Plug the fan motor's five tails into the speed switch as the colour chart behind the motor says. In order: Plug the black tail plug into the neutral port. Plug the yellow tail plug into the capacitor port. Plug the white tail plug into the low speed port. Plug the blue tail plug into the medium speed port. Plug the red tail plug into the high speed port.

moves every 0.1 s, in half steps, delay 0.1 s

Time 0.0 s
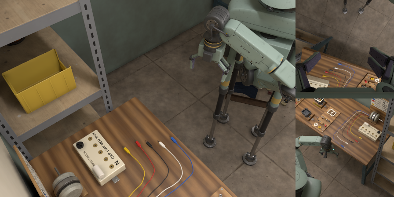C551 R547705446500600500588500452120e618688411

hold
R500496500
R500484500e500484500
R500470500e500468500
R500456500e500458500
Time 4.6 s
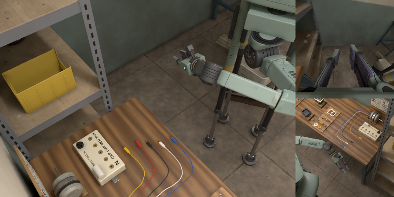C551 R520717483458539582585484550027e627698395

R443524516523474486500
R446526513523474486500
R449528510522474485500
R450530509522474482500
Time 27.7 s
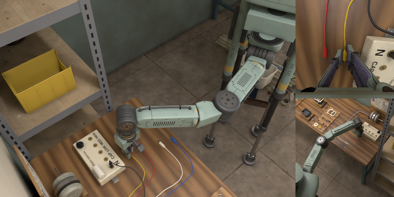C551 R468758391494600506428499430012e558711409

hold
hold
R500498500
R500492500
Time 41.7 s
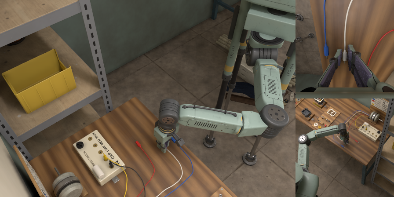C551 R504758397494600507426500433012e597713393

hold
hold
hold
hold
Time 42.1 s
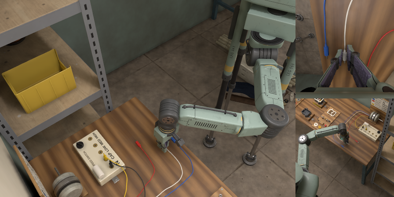C551 R504758397494600507426500433011e597713393

R500496500
R500488500497502500500e503484500
R500478500489506500500
R499468499483512500500
R493466498476516501500
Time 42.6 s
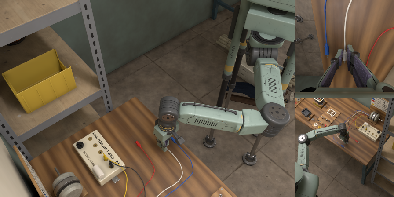C551 R504756397494600503425497434011e597710393

R486468497472520499500
R475474497469522499500
R462482498469522499500
R455488499469520502500
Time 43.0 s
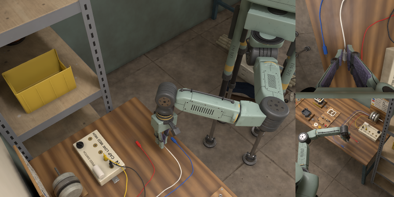C551 R501749397493598484416486448011e593703394

R453488497469522502500e466470513
R455488496467522501500
R453486497467522501500
R453488500469522502500
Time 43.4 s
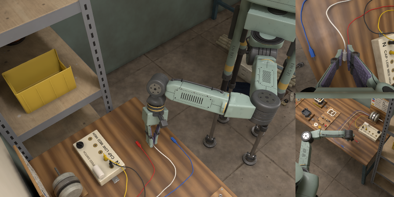C551 R490746396488591460408474469011e583696398

R453488497469522502500
R453488497469520502500
R452488499470520501500
R452488499467522501500
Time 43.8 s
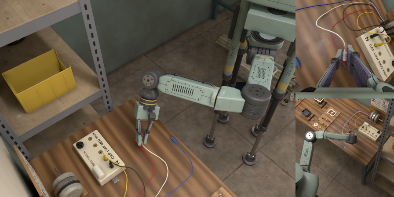C551 R479743395480579443405469491011e576693401

R453486497467522501500e473480518
R455486499467522501500e475480518
R453486500467522501500
R452488499469522502500
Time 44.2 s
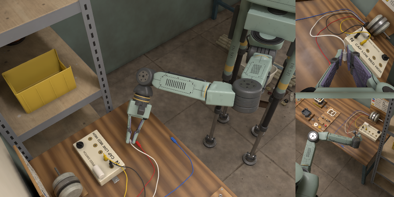C551 R469740395469564429406470514011e570689405

R452486499470522501500
R452486499467522501500
R453486500469522502500
R453488500470522501500
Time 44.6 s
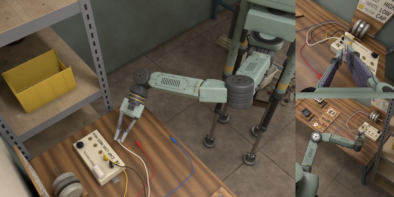C551 R459737395457546422410475535011e565689408

R455488499469522499500
R458490496467522501500e486496511
R463494491469522502500e491500505
R468500484470522501500e497504500
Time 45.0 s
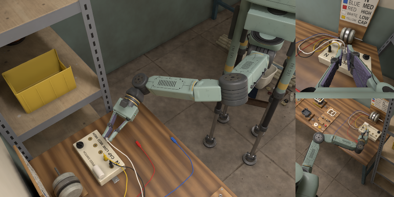C551 R449735394444527421417486554011e562689410

R472504479470522501500
R481508483475518499500
R488514484480512499500
R493516490490508501500
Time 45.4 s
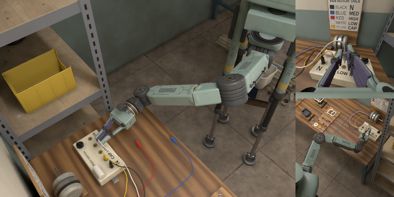C551 R444736390433512426426498567011e562691410

R497518497496504501500
R500514500
R501510501
R500504500
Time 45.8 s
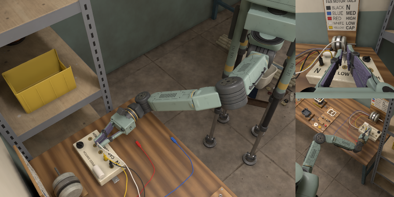C551 R443739390432509428427500569011e562693409

hold
hold
hold
R500504500
R500508500
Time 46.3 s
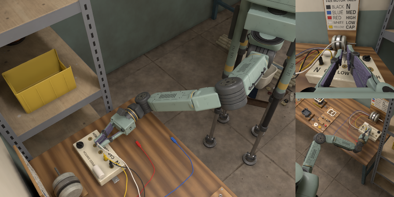C551 R443740390432509428427500569011e562693409

R500512500
R500514500
R500516500
R500516500
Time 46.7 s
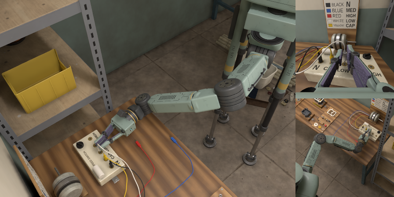C551 R443743390432509428427500569011e561695409

R501514499
R500512500
hold
R500508500
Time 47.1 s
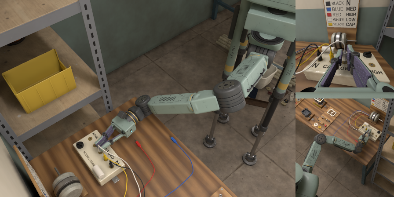C551 R443744390432508428427500569011e561697409

hold
hold
R500508500501500499500
R500514500503500497500
R500522500
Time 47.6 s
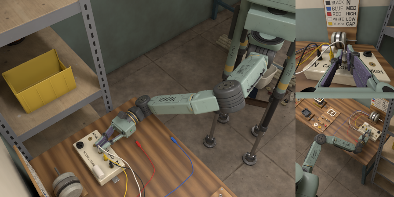C551 R443745390432509428427500569011e561697409

R500528500504500496500e494506503
R499532499e493504504
R499530499506500494500e496506501
R500528500
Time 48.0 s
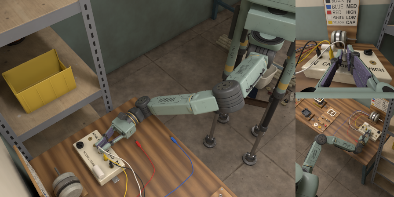C551 R443747390432509427427500568011e560698409

R500526500
R500520500503500494500
R500510500502500496500
R500502500501500499500
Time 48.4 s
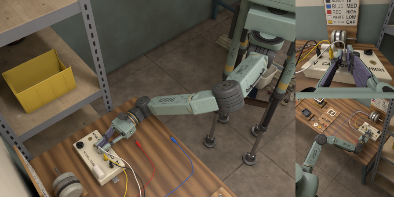C551 R443747389432509427427500568011e560698409

R501496501500500500500
hold
R501494501
hold
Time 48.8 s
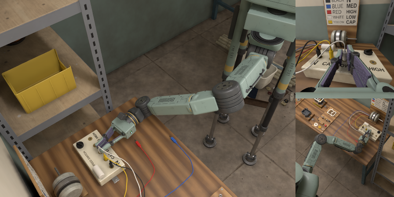C551 R443747389432509427427500568011e560698409

hold
R501494501500500500517
hold
hold
hold
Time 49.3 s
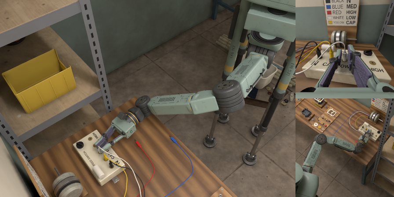C551 R443746390432509427427500568019e560697409

hold
hold
R501500501
R506498506
R515494516
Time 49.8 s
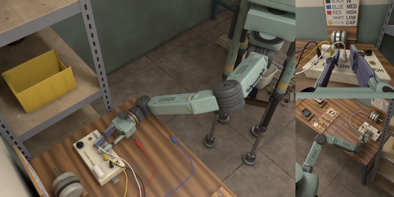C551 R443746390432509427427500568028e561697409

R528486526506498500500
R536482532513492499500
R543478534518488499500e514468500
R543480528524484499500e516472499
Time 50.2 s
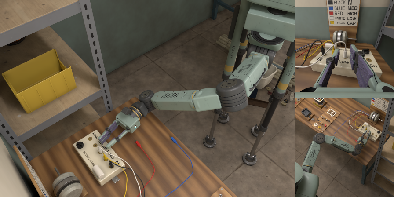C551 R450743396434514426425496566028e564692408

R544488514528480498500
R544496505531478498500
R544498503533478497500
R542500501533480497500
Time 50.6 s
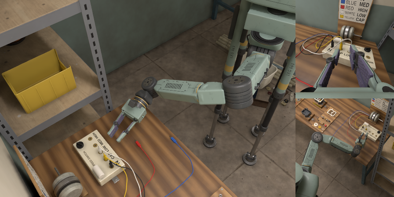C551 R459740399445531422416484552028e568689407

R542500501533478499500
R542500501533478499500
R542498501531480498500
R542498501531480498500e520494492
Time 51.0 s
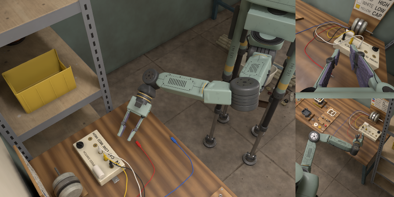C551 R468740399456548424410475536028e572689405

R541498502533478497500
R541498502533478497500
R542500501531480498500
R542500501531478498500
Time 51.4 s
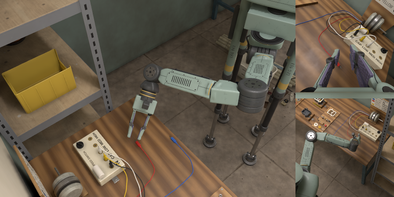C551 R478740400470569434405471512028e579690402

R542500504531478498500
R542500504533478497500
R545504501533480497500
R547510503534480498500
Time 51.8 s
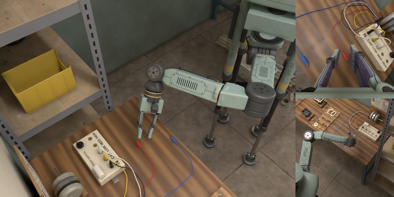C551 R487740401481583448405472490028e584693399

R548512504531478498500e534516487
R547512503531478498500e533516488
R548512504533478497500e533522488
R548514504533480497500e537530487
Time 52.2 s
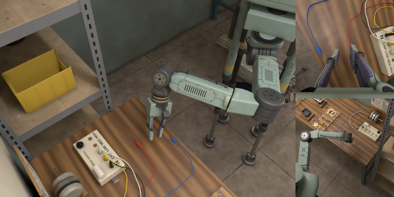C551 R498742401488594467408478469028e592697396

R545514504531480498500e538528488
R548514504533478497500
R548512504533480497500
R545514504531480498500
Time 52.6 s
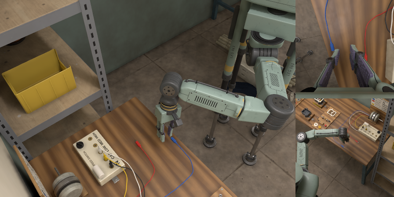C551 R508745402494599489414489451028e600704393

R537516504527482499500
R527516502518488499500
R516514502510494499500
R506508500504498499500
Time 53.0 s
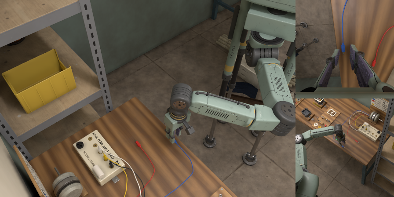C551 R515748403494600506420499440028e606710392

R500504500
hold
hold
hold
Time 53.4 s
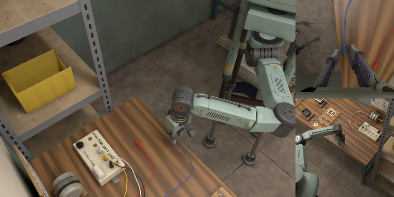C551 R515749403495600507420500440028e606710392

R501520499
R503538497e513514499
R503540497
R501530499
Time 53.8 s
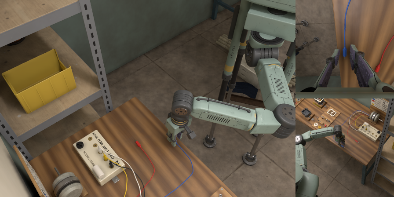C551 R516755402495600507420500440028e608712392

R501520499
R500512497
hold
hold
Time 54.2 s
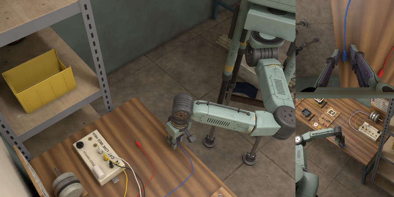C551 R516758402495600507420500440028e608714392

hold
R500500500500498500472
hold
hold
hold
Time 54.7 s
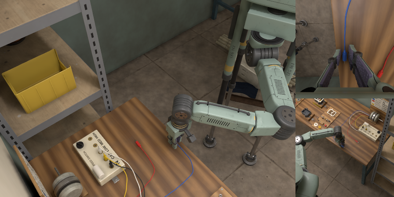C551 R516758402495600507420500440017e608714392

hold
hold
hold
hold
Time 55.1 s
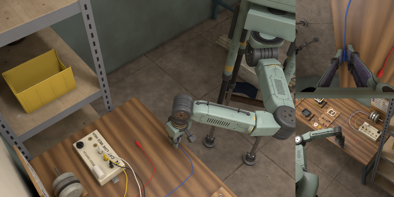C551 R516758402495600507420500440011e608714392

R500496500
R500492500500502500500
R500484500494504500500
R500474500487508501500
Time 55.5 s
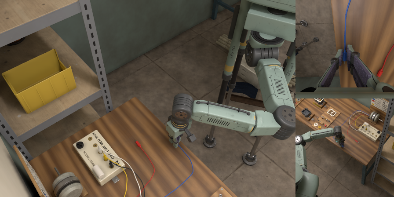C551 R516757402495600506420500440011e608714392

R494466500479512501500
R487466498473518501500
R473470498470520501500
R458480499469520502500e460458507
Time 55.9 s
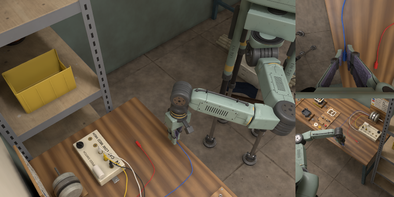C551 R513749402493599488413488452011e604706393

R445486500469520502500
R438486501469520502500
R436488500469520502500
R436488500467522503500
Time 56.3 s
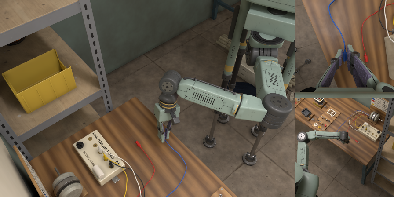C551 R502747402490594469408479467011e596700394

R439488500467520503500
R436486500467520503500
R435486501469520502500e453474520
R436488500469522502500e454478521
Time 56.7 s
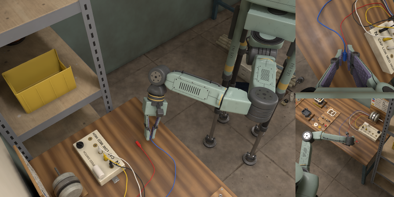C551 R488744402482584449405472488011e584696398

R439486500469522502500e457482522
R438488501467520503500e460484522
R435486501467520503500
R438488501469522502500
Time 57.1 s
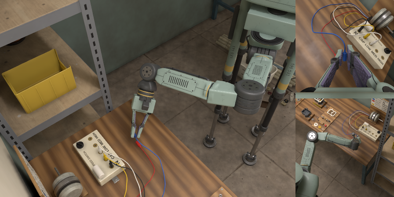C551 R472741402471568433405471512011e572691404

R439486500469522502500
R438486501469520502500
R436488503470520503500
R436488503470522503500
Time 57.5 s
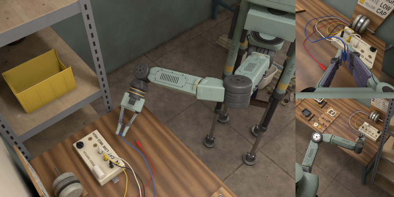C551 R459738402459551424409475532011e564690409

R438488501467522503500e467496523
R441488501469520502500e470494523
R443490499469520502500
R449494493469522502500
